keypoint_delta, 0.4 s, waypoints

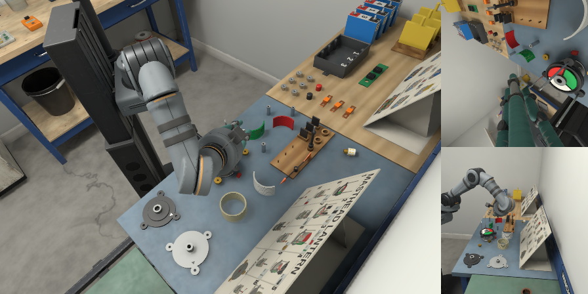R -16 621 541, 30 52 80, 17 80 -58, 26. Base. Camera 1667, -9 78 61, 99 12 0

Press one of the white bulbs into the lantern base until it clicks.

R428570499513445507499411551 B500500500
